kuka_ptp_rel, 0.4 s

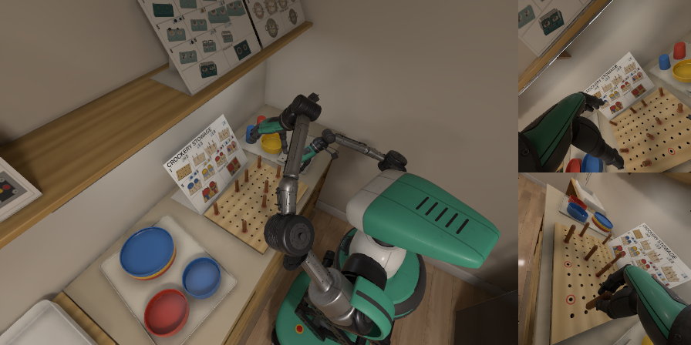R joints 11 74 8 118 102 -67 -28, 440 -274 1011, 9 12 -99, 59 79 15, 8, tips 16 36 125, 22 59 126, 3 61 126, -10 40 66, -21 39 60. L joints 137 5 -80 64 -91 101 -121, 485 -59 1326, 0 0 -100, -100 0 0, 96, tips 15 12 123, 21 -106 124, 4 -106 125, -13 -107 122, -28 -104 102. Torso joints 247. Base. Camera 190 495 1895, 34 -56 -75, -83 -55 4

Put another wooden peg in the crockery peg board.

R: PTP_REL {A1 22.44, A2 -8.20, A3 -22.85, A4 7.83, A5 -10.67, A6 -1.79, A7 13.04}
R: GRIP(0.0)
L: PTP_REL {A1 -0.15, A2 0.04, A3 -0.06, A4 0.09, A5 -0.03, A6 -0.09, A7 0.04}
